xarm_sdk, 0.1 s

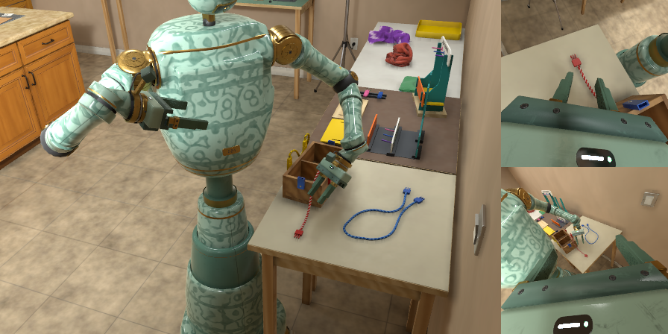R 413 -194 568, -7 93 -37, 100 8 0, 110. L 281 239 111, 5 -68 -73, -99 -10 2, 42. Base. Camera 1411 -478 1068, -78 33 -53, 41 91 -3
right.set_servo_cartesian([412.7, -194.4, 567.9, 179.8, -68.2, 94.6])
right.set_gripper_position(850)
left.set_servo_cartesian([280.6, 239.1, 111.3, 178.4, -42.8, -83.1])
left.set_gripper_position(323)
base.move(0.0, 0.0, 0.0)

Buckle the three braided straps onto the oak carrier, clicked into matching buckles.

right.set_servo_cartesian([412.5, -194.4, 568.0, 179.8, -68.2, 94.6])
left.set_servo_cartesian([283.9, 221.8, 99.8, 179.2, -41.6, -73.4])
